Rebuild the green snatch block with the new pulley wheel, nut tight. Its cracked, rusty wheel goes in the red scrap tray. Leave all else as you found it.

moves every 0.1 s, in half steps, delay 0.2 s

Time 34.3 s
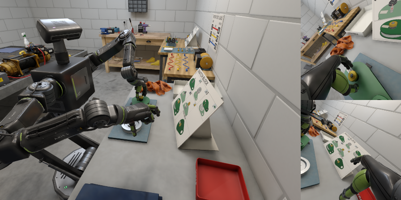C530 R497602373536589527572455553096t515488623i524605624m506606625r490540566l478539560e395590328 L487628478500600500442500419054t515488624i524418625m507418625r490460565l478461558e463545525

L498498504500606500500e470518603
L498498504500606500500
L498498501498602501500e462536601
L499498503498596501500
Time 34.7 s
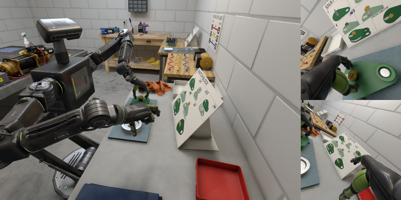C530 R497602373536589527572455553096t515488623i524605624m506606625r490540566l478539560e395590328 L487628478500600500401500485055t515488624i524418625m507418625r490460566l478461560e458547544

L499498503498588501500e466530566
L501498502498578501500
L503498501497570499500
L501498502499566498500e497536525
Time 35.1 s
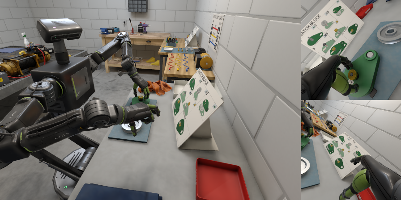C530 R497602373536589527572455553096t515488623i524605624m506606625r490540566l478539560e395590328 L486628478499600501416499554055t515488624i524418625m507418625r490460566l478461560e450554562

L501498502499566498500e508560524
L498498501500566500500e518578517
L499500503500570500500e522582510
L499500503500582500500e531576493
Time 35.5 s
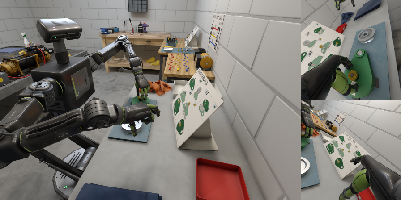C530 R497602373536589527572455553096t515488623i524605624m506606625r490540566l478539560e395590328 L487628478500600500453500588055t515488624i524418625m507418625r490460566l478461560e449562568

L498500501500592500500
L497498499500600500500
L497496499499604498500
L498498501497606499500e552516428
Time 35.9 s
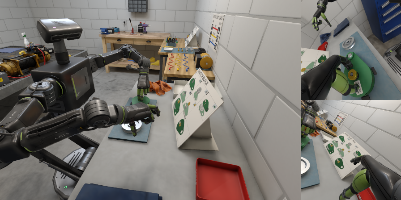C530 R497602373536589527572455553096t515488623i524605624m506606625r490540566l478539560e395590328 L487628479500600501501499600055t515488624i524418625m507418625r490460566l478461560e456578567

L498498501500606500500t500495500i500505500m500505500
L498498501500608500500e546498410
L498500501502610499500t500497500i500501500m500501500
L499498503502610499500t500489499i500504500m499504499r500500499l501500499e531492413
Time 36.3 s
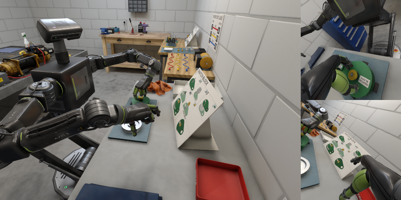C530 R497602373536589527572455553096t515488623i524605624m506606625r490540566l478539560e395590328 L487628478500600500577500563053t515487624i524419625m507419625r490460566l478461560e467582552

L499498503502608499500t500497500i500502500m500502500r499500500l501500500e521464416
L499498503501604497500t501489499i499507500m500507499r500500498l500500498e508434426
L499498503501594497500t500505501i500499501m500499501r500500501l500500501e499426437
L498498504502560499500
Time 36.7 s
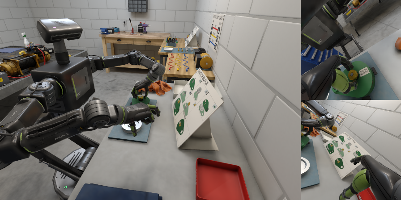C530 R497602373536589527572455553096t515488623i524605624m506606625r490540566l478539560e395590328 L487628478499600499599501488039t515478624i524424625m506424625r490460565l479461559e473578534

Li500497500l500500501
L500500504500504500500m500499500
hold
L498498501
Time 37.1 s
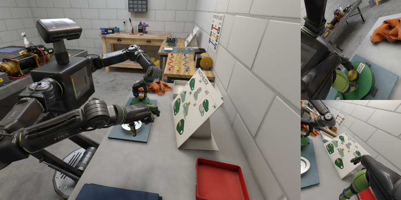C530 R497602373536589527572455553096t515488623i524605624m506606625r490540566l478539560e395590328 L487628478500600500583500445044t515482625i524424626m506423626r490460566l479461560e473569526

hold
hold
hold
L497498502t500496500i500501500m500502500
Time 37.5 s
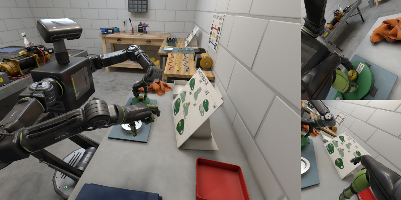C530 R497602373536589527572455553096t515488623i524605624m506606625r490540566l478539560e395590328 L487628478500600500583500445044t515483625i523424625m506423625r490460566l478461560e473569525

Lt500489498i500505499m500505499r500500498l501500498
Lt500489500i500511500m500511500r500501500l501500500
L498498501t500489500i500511500m500512500r500500501
Lt500501500i500505500m500504500r500500501
Lt501491497i500501499m500502498r500499499l500500499
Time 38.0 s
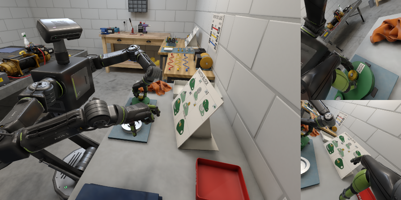C530 R497602373536589527572455553096t515488623i524605624m506606625r490540566l478539560e395590328 L487628478500600500583500445031t515476624i523429625m506429625r490460565l479461559e473569526

Lt501480494i499505498m500506496r500500497l500500497
L498498501500496500500t502474492i499509497m500509496e499496498
L497498502500476500500t502476492r500500497l501500497e497494507
L495498503500452500500t502474492i498513497m499513496r500500497
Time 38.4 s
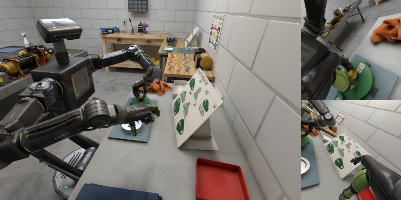C530 R497602373536589527572455553096t515488623i524605624m506606625r490540566l478539560e395590328 L487628478500600500583500445027t516474624i524432625m506432625r490460565l479461558e473569525

L495498503500430500500r500500497l501500498
L497498502498416501500r500500497l500500498e490504551
L497498502498410501500t503474491m500511496l500500498
L497498502500408500500r500499497l500500498e480500567
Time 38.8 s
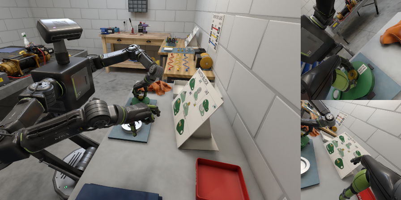C530 R497602373536589527572455553096t515488623i524605624m506606625r490540566l478539560e395590328 L487628478500600501597500474025t515473624i524433625m506433625r490460561l479461555e472569530

L496498500500410500500
L496498500500412500500l500499498e467492572
L497498502499414498500t503473491r499499499
L497498502499418498500e462488564
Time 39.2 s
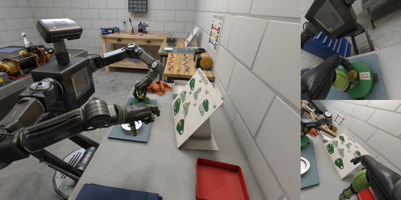C530 R497602373536589527572455553096t515488623i524605624m506606625r490540566l478539560e395590328 L487628478500600501592500540025t515474624i523433625m506433625r490459558l479460553e468569543

L496498500498422501500
L497498499498426501500r500499499l500499499
L498498501499430498500
L497498499499434498500
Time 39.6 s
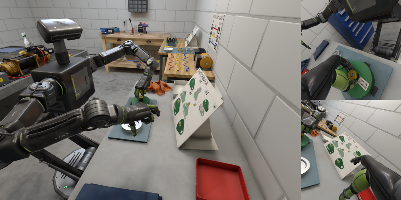C530 R497602373536589527572455553096t515488623i524605624m506606625r490540566l478539560e395590328 L486628478500600501552500585025t514474624i523434625m506433625r490459557l479459551e460567557

L497500499500438500500
L498500501500442500500
L498498501500444500500e477482516
L498498501500446500500e482490513
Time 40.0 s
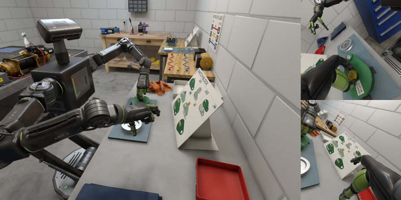C530 R497602373536589527572455553096t515488623i524605624m506606625r490540566l478539560e395590328 L486628478500600500505500600025t514474624i523434625m506433625r490458556l478458551e453563565

L498500501500448500500e486490508
L498500501500448500500e490494506
L498498501502448499500e498500504
L498500501502448499500e504508502
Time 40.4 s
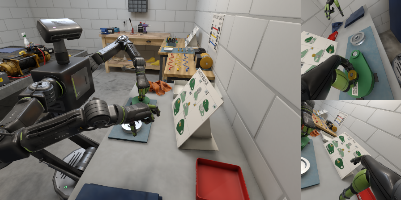C530 R497602373536589527572455553096t515488623i524605624m506606625r490540566l478539560e395590328 L486628478500600500466500594025t514474624i523433625m506433625r490458556l478458551e449560567

L498500501500446500500t506473490r500499499e508508497
L498500501500444500500
L498500501500444500500
L498500501500442500500
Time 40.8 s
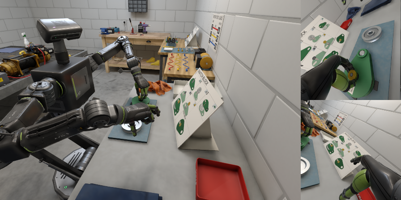C530 R497602373536589527572455553096t515488623i524605624m506606625r490540566l478539560e395590328 L486628478500600500433500574025t514473624i524433625m506432625r490458556l478458551e449561568

L498500501500440500500
L500500500500438500500t504474491i498513496
L500500500503434501500e532470438
L500500500503428501500
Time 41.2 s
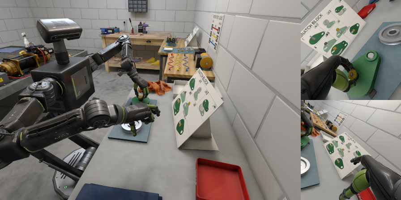C530 R497602373536589527572455553096t515488623i524605624m506606625r490540566l478539560e395590328 L486628478500600499408500540025t515473624i524432625m506432625r490457555l478458550e453559562

L501500502500424500500e530470420
L499498503500420500500
L499498503501416502500
L499500503501412502500e524490417
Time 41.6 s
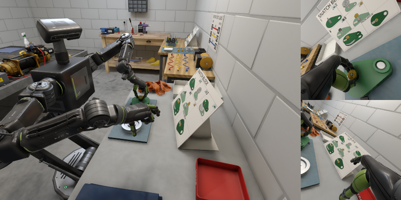C530 R497602373536589527572455553096t515488623i524605624m506606625r490540566l478539560e395590328 L486628478500600499401500489025t515473624i523433625m506432625r490457555l478458550e460553548

L499498503503410501500e515484418
L499498503502410499500
L499498503500408500500e511502439
L500498504500408500500e505496443
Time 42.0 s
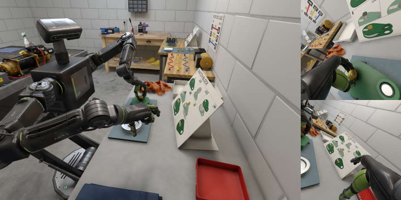C530 R497602373536589527572455553096t515488623i524605624m506606625r490540566l478539560e395590328 L486628478500600500427500432025t515473624i524433625m506433625r490457555l478458550e464550531

L500498504501416502500e500490451
L499498503500428500500
L498498504500456500500
hold
